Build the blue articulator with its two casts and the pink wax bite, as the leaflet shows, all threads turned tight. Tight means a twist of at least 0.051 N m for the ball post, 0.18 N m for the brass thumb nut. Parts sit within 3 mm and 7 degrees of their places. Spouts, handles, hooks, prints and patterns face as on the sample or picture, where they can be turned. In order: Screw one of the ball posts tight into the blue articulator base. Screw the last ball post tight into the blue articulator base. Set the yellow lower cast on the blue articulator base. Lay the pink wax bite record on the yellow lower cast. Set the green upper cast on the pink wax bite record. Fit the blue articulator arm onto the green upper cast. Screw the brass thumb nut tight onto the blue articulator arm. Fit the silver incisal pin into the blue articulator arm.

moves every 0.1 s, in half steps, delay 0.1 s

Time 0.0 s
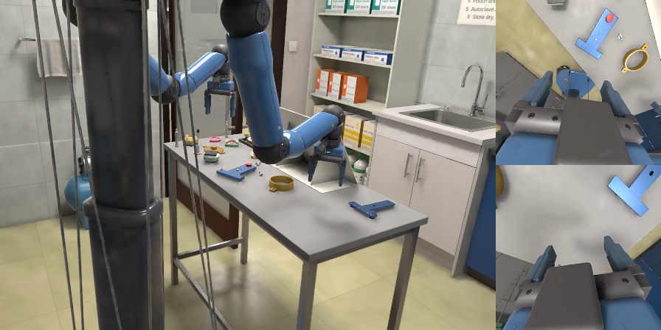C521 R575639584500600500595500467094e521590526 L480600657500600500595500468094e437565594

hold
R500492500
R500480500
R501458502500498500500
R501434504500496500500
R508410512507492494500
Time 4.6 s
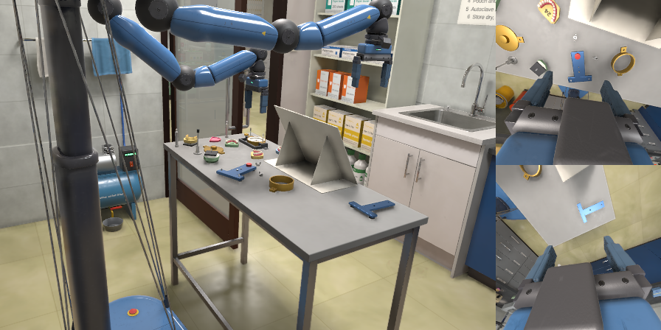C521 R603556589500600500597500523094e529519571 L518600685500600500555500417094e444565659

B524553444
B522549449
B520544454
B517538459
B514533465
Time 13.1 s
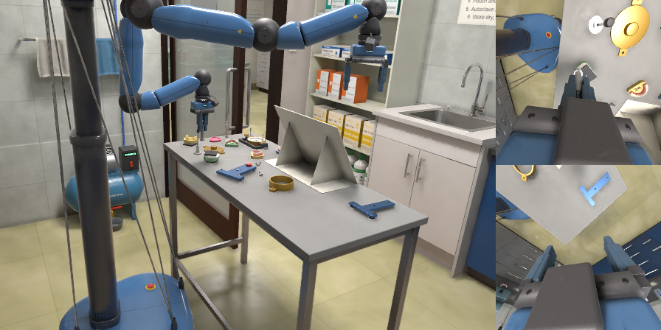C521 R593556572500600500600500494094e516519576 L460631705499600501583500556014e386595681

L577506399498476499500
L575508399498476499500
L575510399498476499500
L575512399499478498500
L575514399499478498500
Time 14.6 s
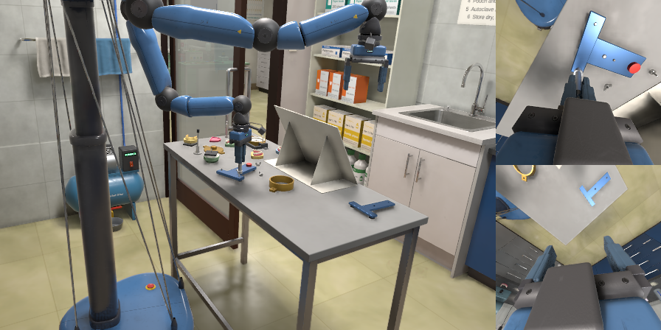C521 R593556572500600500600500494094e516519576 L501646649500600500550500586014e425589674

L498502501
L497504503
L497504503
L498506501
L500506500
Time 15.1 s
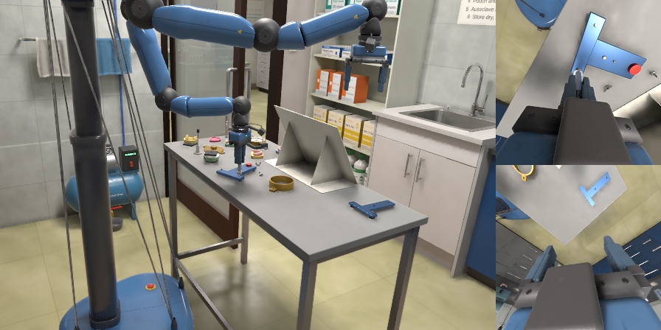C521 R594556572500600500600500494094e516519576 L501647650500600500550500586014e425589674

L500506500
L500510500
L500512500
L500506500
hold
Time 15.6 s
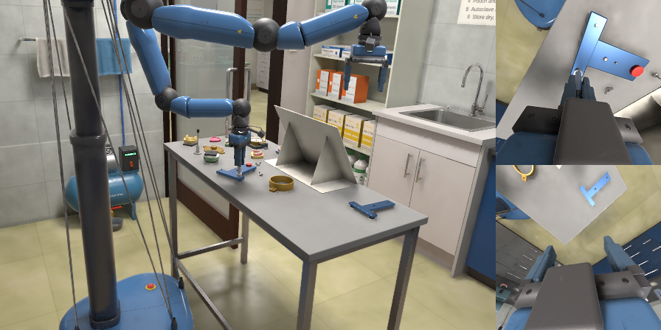C521 R593556572500600500600500494094e516519576 L501649650500600500550500586014e425589674

hold
hold
L500504500500534500500
L500502500500570500500
L500502500500594500500
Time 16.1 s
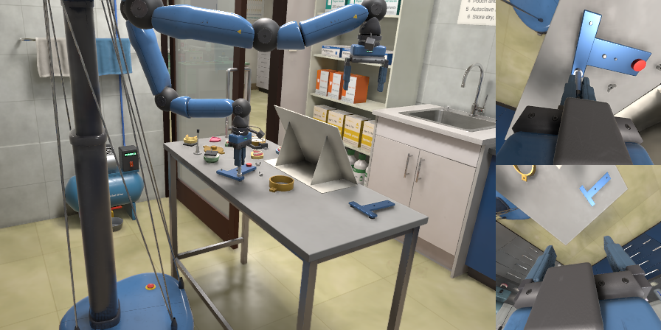C521 R593556572500600500600500494094e516519576 L501649650500600500565500576014e425589674

L500502500500608500500
L500502500500614500500
L500502500500614500500
L500502500500614500500
L498502499500616500500
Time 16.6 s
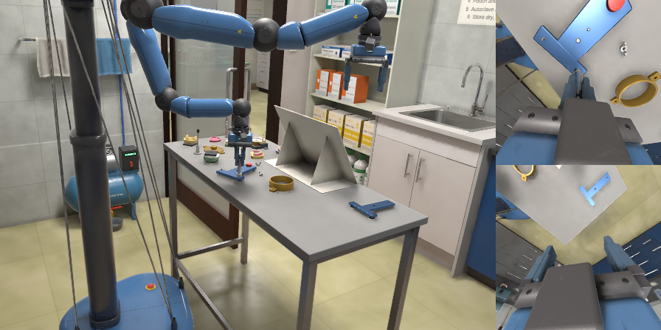C521 R593556572500600500600500494094e516519576 L501649650500600500599500483014e425589674

L498502499500616500500
L498502501500616500500
L498502501500616500500
L498502501502614499500
L498504501502614499500
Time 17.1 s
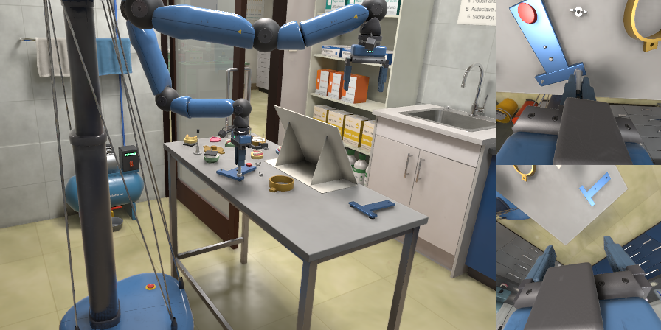C521 R593556572500600500600500494094e516519576 L501649650500600500529500404014e425589674

L498504501500614500500
L496504501500616500500
L496504501502616499500
L497504503502614499500
L499504502500614500500
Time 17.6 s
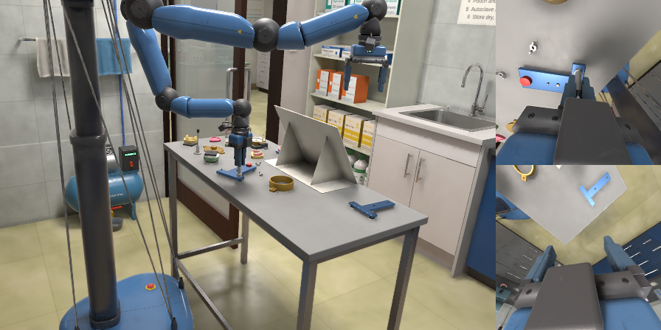C521 R593556571500600500600500494094e516519576 L501649649500600500428500430014e425589674

L499504502500614500500
L499504502500614500500
L499504502500614500500
L499504502500614500500
L499504504500614500500
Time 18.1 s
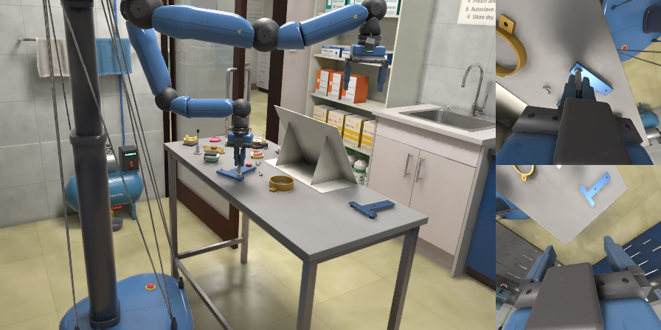C521 R593556572500600500600500494094e516519576 L501649649500600500405500532014e425589674

L499504504500614500500
L501504502500614500500
L501504502500612500500
L501502502500600500500
L501502502500582500510
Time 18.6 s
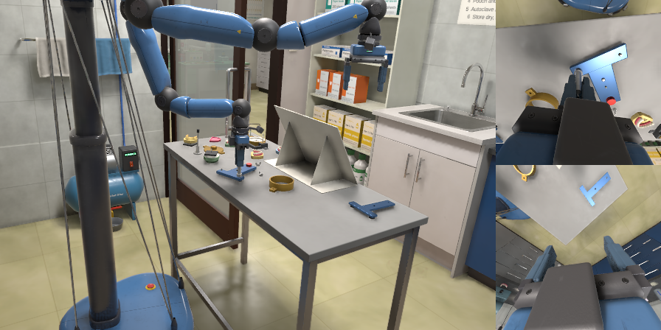C521 R593556572500600500600500494094e516519576 L501649649500600500482500598014e425589674

L501502502500548500508
L501502502500516500500
hold
hold
hold
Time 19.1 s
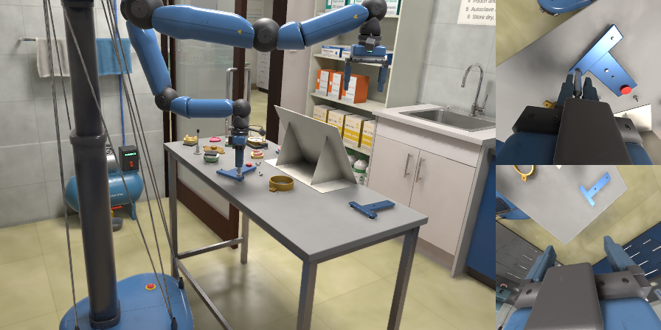C521 R593556572500600500600500494094e516519576 L501650650500600500512500599022e425589674

L500498500500494500500
L499498498500466500500
L499500498500434500500
L500500500500408500500
L500500500500394500500
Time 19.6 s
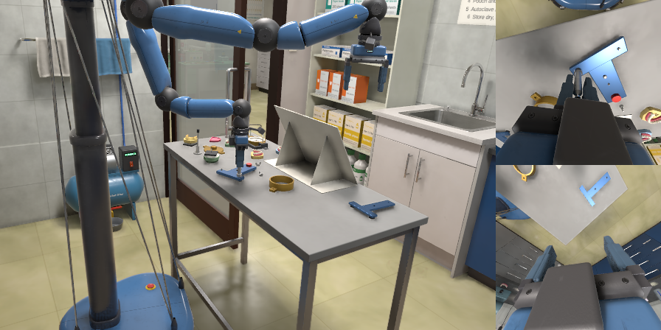C521 R593556572500600500600500494094e516519576 L501650650500600500477500597022e425589674

L500498500500388500500
L498498501500386500500
L498500501500386500500
L500500500500386500500
L500500500502386499500
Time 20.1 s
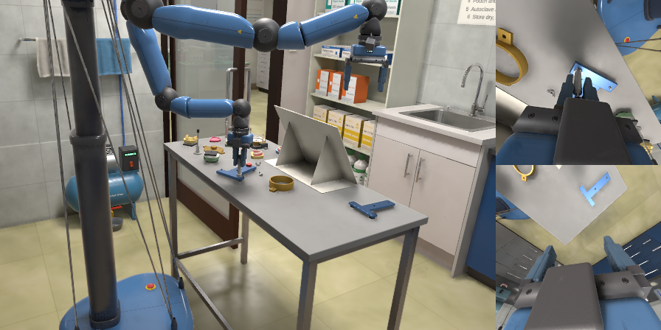C521 R593556572500600500600500494094e516519576 L501650650500600500403500525022e425589674

L500498500502388499500
L500498500500388500500
L500500500500386500500
L500500500500386500500
L500498500500386500500
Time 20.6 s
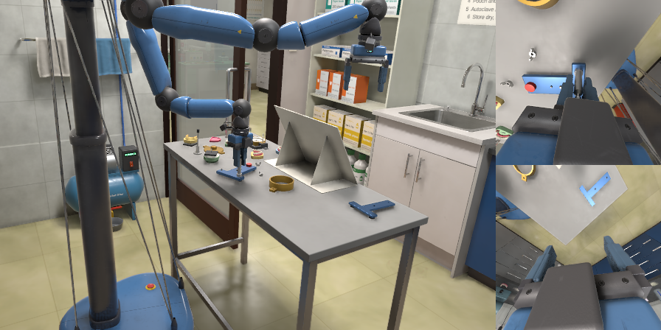C521 R593556572500600500600500494094e516519576 L501650650500600501433500426022e425589674

L498498501500386500500
L498500501500386500500
L498500501500388500500
L500500500499388498500
L500500500499386498500
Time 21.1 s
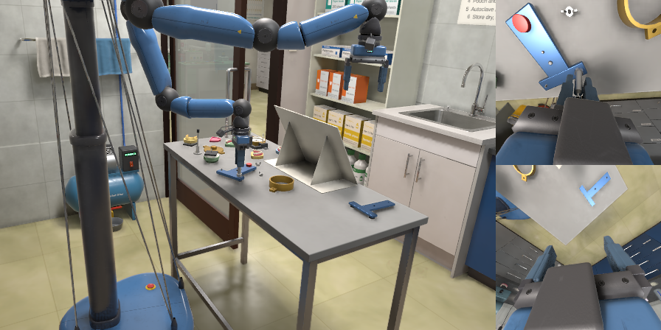C521 R593556572500600500600500494094e516519576 L501649650500600500535501406022e425589674

L498500501500386500500
L500498500500386500500
L500498500500386500500
L500500500500386500500
L500500500500386500500
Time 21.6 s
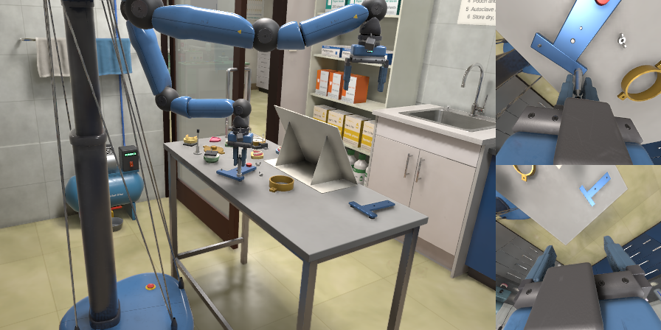C521 R593556572500600500600500494094e516519576 L501649650500600500599500488022e425589674

L500498500500388500500
L498498501500390500500
L498500501499400498500
L498500501499418498478
L500498500500454500500
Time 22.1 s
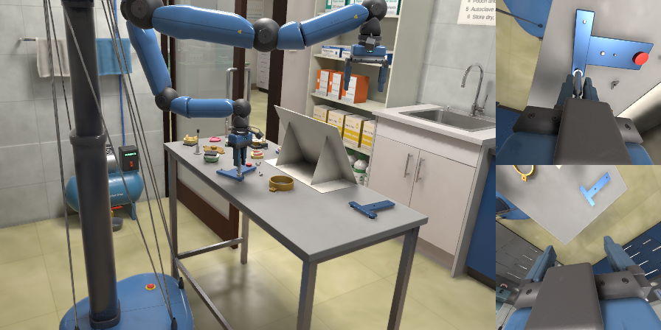C521 R593556572500600500600500494094e516519576 L501649650500600500568500573022e425589675

hold
L500500500
L500500500500500500500
hold
hold
L500502500500534500500
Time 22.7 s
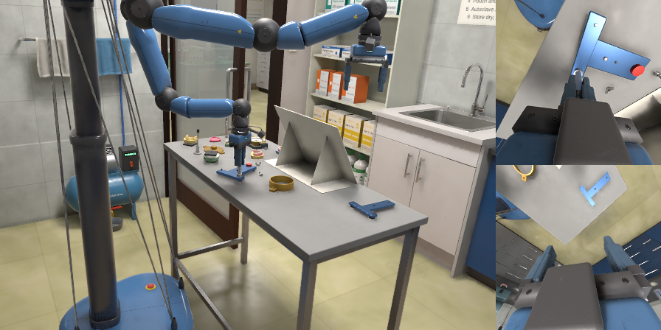C521 R593556572500600500600500494094e516519576 L501649650500600500552500586014e425589674

L500502500500570500500
L500502500500594500500
L500502500500608500500
L500502500500614500500
L498502499500614500500
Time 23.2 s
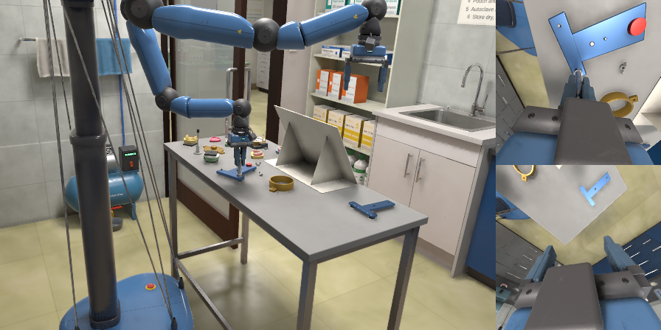C521 R593556572500600500600500494094e516519576 L501649650500600500594500535014e425589674

L498502499500614500500
L498502499500614500500
L498504499500614500500
L498504499500616500500
L496504499500616500500
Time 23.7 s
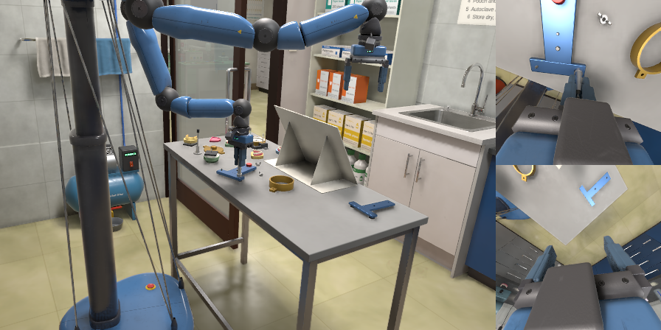C521 R593556572500600500600500494094e516519576 L501649650500600500567500425014e425589674

L496504501500614500500
L496504501500614500500
L496504501500614500500
L496504501500614500500
L496504501500614500500
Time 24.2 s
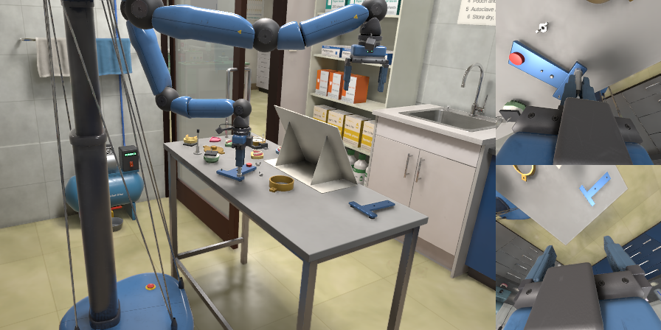C521 R593556571500600500600500494094e516519576 L501649649500600500464500407014e425589674

L497504503500614500500
L497504503500614500500
L497504503500616500500
L497504503500616500500
L497504505500614500500
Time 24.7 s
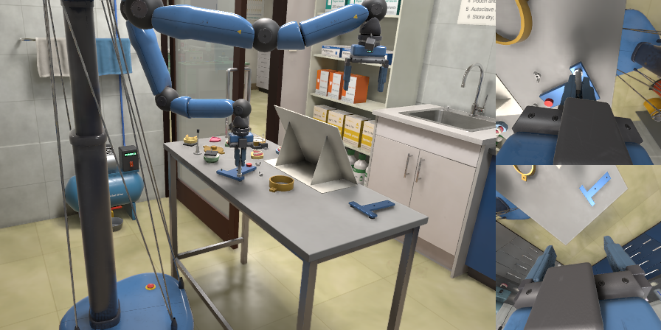C521 R593556571500600500600500494094e516519576 L501649649500600500401500489014e425589674

L499504504500614500500
L499504504500614500500
L499504504500614500500
L499504504500614500500
L501504504500612500500
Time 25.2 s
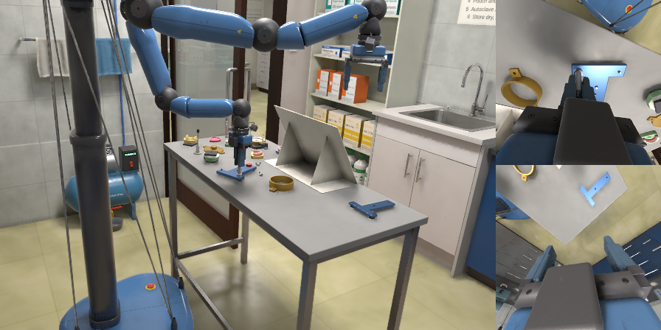C521 R593556571500600500600500494094e516519576 L501650649500600500436500577014e425589674

L501502502500600500500
L501502502500580500510
L501502502500546500508
L501502502500516500500
hold
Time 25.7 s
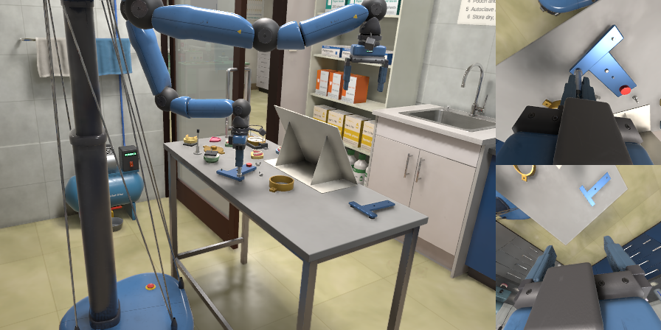C521 R593556572500600500600500494094e516519576 L501650650500600500512500599014e425589674

hold
hold
L500498500500494500500
L500498500500466500500
L498500501500434500500
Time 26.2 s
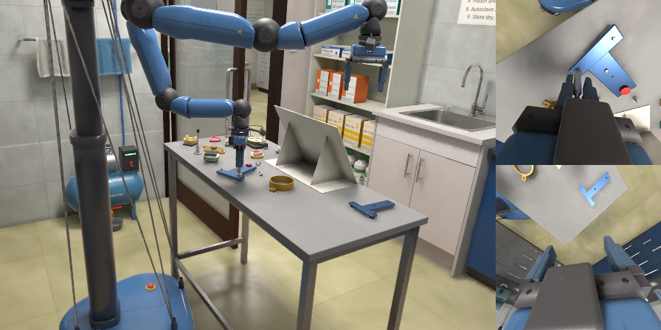C521 R594556572500600500600500494094e516519576 L501650650500600500507500600022e425589674

L498500501500408500500
L500500500500392500500
L500500500500388500500
L500498500500388500500
L500498500500386500500
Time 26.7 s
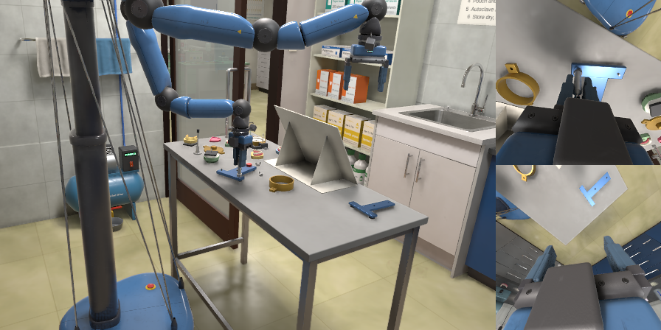C521 R593556572500600500600500494094e516519576 L501650650500600500423500564022e425589674

L499500498500386500500
L498500499500386500500
L498498501500386500500
L500498500500386500500
L500500500500386500500
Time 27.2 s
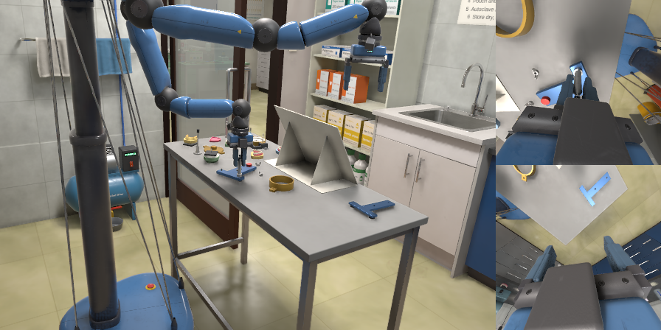C521 R593556572500600500600500494094e516519576 L501650650500600500408500461022e425590674

L500500500500388500500
L500500500500388500500
L500498500500386500500
L498498501500386500500
L498500501500386500500
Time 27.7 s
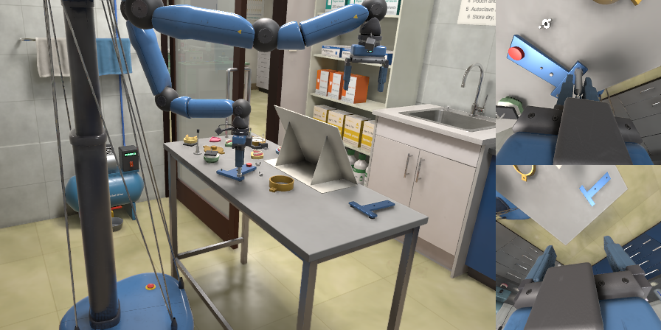C521 R593556572500600500600500494094e516519576 L501650650500600500492500400022e425589674

L500500500500386500500
L500498500500386500500
L500500500500388500500
L500500500500388500500
L500498500499386498500
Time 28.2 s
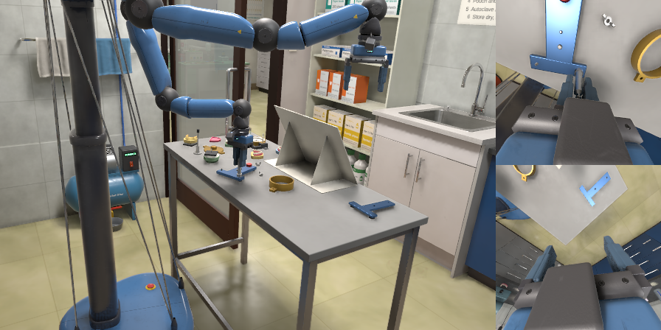C521 R593556572500600500600500494094e516519576 L501650650500600500579501438022e425589674

L498498501499386498500
L498500501500386500500
L500500500500386500500
L500500500500388500500
L500500500500400500500
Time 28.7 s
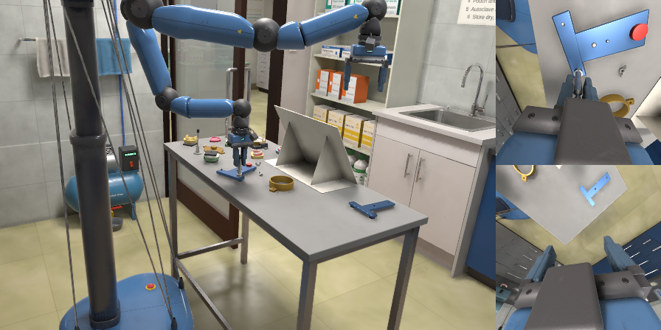C521 R593556572500600500600500494094e516519576 L501650650500600500586500551022e425589674

L500498500500420500478
L500498500500454500500
hold
hold
hold
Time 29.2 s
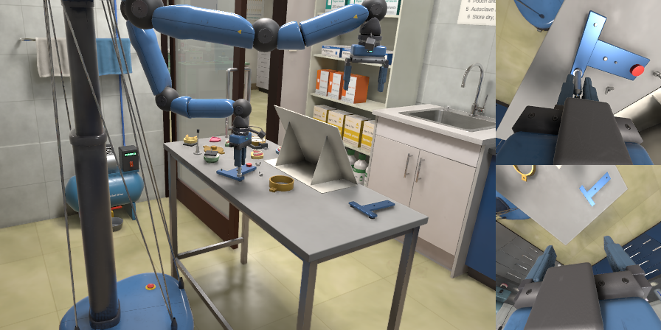C521 R593556572500600500600500494094e516519576 L501649650500600500552500586015e425589674

L498500501
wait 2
L498502501500532500500
L498502501500566500500
L498502501500588500500
L498504501500602500500
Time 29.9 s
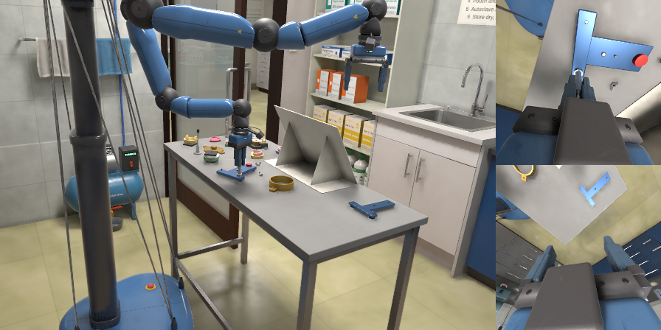C521 R593556572500600500600500494094e516519576 L501650650500600500566500575013e425589674

L498504501500608500500
L498504501500608500500
L498504501500608500500
L498504501500608500500
L498504501500608500500
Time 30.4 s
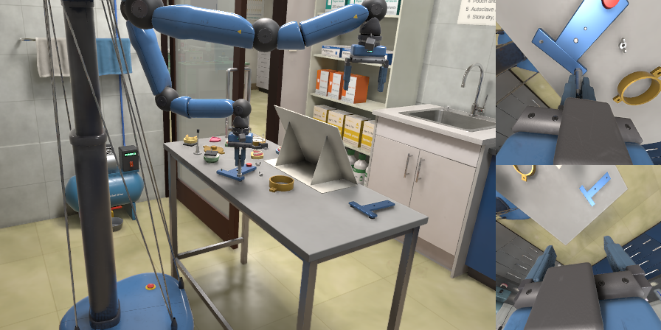C521 R593556572500600500600500494094e516519576 L501650650500600500597500477013e425589674

L496504501501608502500
L496504501501608502500
L496504501501608502500
L496504501501608502500
L496504501501608502500
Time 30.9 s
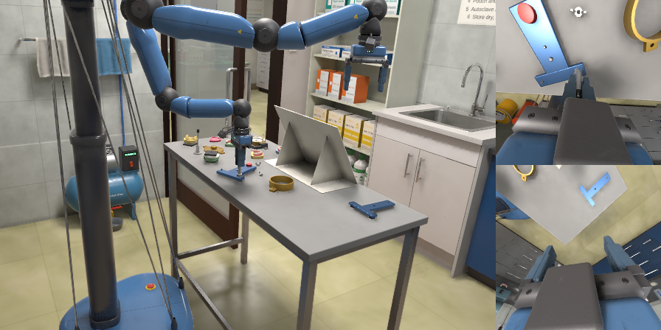C521 R593556572500600500600500494094e516519576 L501650650500600500530500405013e425589674

L496504501501608502500
L496504501501608502500
L496504501501608502500
L496504501501608502500
L497504503500608500500
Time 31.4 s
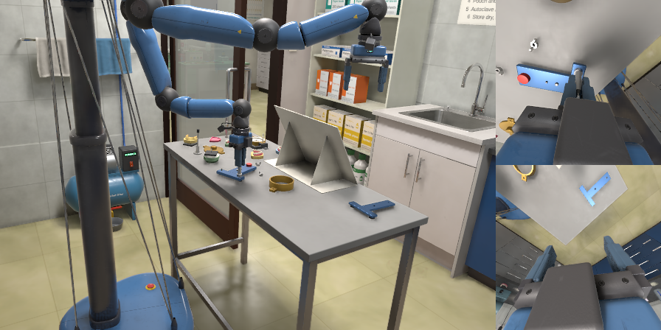C521 R593556572500600500600500494094e516519576 L501650649500600500434500425013e425589674

L497504503502608499500
L497504503502608499500
L497504503500606500500
L497504503502596499500
L499504502502578499500
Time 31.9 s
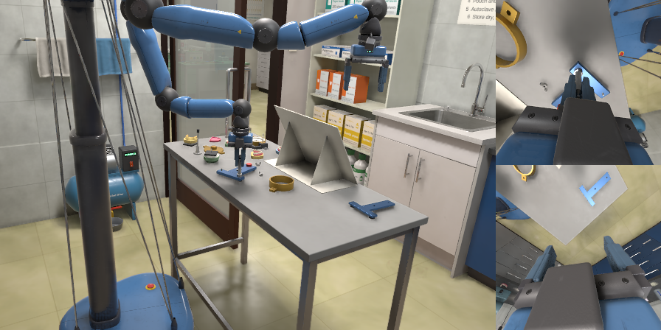C521 R593556571500600500600500494094e516519576 L501650649500600499400500509013e425589674

L499504502500544500500
L499504502500514500500
hold
hold
L499504502502526499500
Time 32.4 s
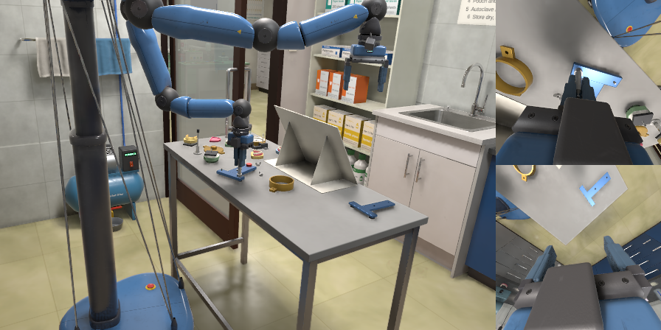C521 R593556572500600500600500494094e516519576 L501650649500600500415500553013e425589674

L499504502502550499500
L499504502500536500500
hold
hold
L499504502500528500500
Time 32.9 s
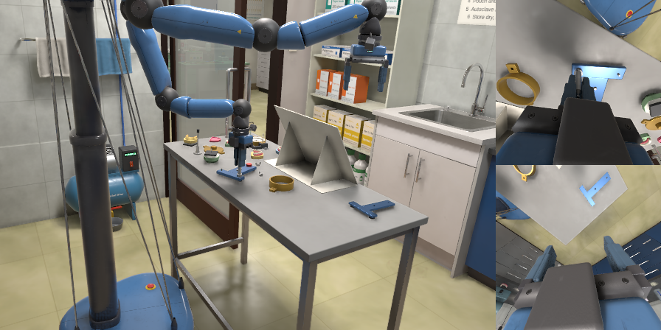C521 R593556572500600500600500494094e516519576 L501650649500600500430500572013e425589674

L499504502500550500500
L499504502500534500500
L499504502500512500500
hold
hold
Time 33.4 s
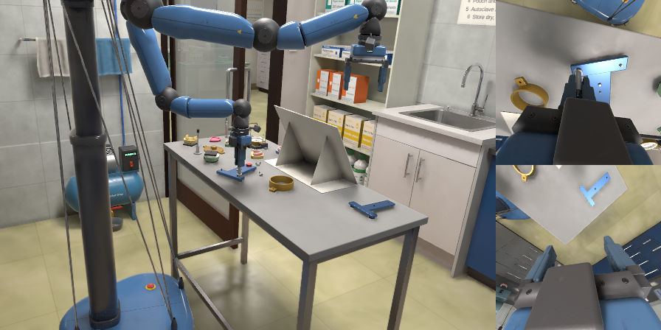C521 R593556572500600500600500494094e516519576 L501650649500600500450500586013e425589674

L499504502500526500500
L499504502500548500500
L499504502500534500500
L499504502500512500500
hold
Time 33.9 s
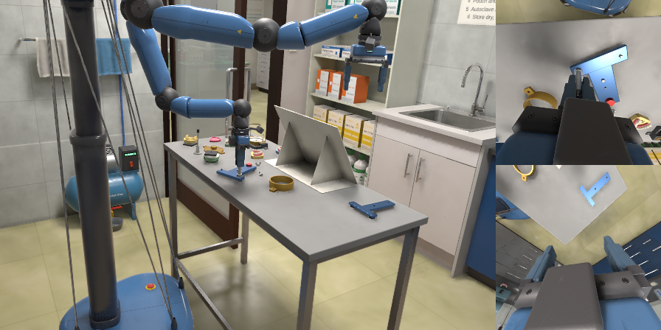C521 R593556572500600500600500494094e516519576 L501650650500600500471500596013e425589674

hold
L499504502500526500500
L499504502500550500500
L499504502500536500500
hold
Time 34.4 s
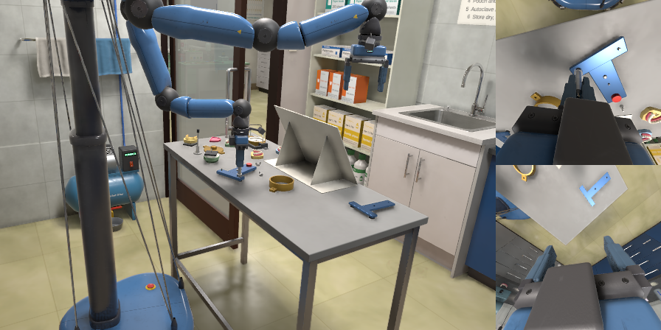C521 R593556572500600500600500494094e516519576 L501650650500600500491500600013e425589674

L498504501500502500500
hold
L499504502500502500500
L499504502500516500500
L499504502500530500500
